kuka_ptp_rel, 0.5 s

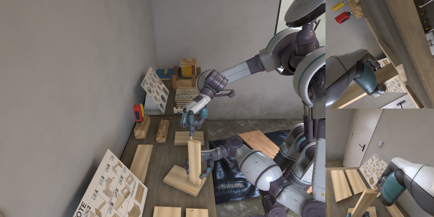R joints 72 16 -65 122 30 -77 52, 543 238 1158, 18 29 -94, 73 59 33, 0, tips 30 54 100, 26 60 154, 9 54 93. L joints 17 35 -51 122 -59 -84 -4, 532 243 918, 45 89 -9, -89 46 3, 48, tips 22 -23 153, 30 -91 154, 6 -91 155. Torso joints 545. Base. Camera 531 980 1704, 15 -86 -49, -99 -12 -9

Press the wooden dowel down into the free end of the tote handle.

R: PTP_REL {A1 -0.33, A2 0.07, A3 -0.20, A4 -0.09, A5 -0.36, A6 0.30, A7 -0.05}
R: SET_index({index_x -1.0, index_y 1.2, index_z 0.0})
L: GRIP(33.5)
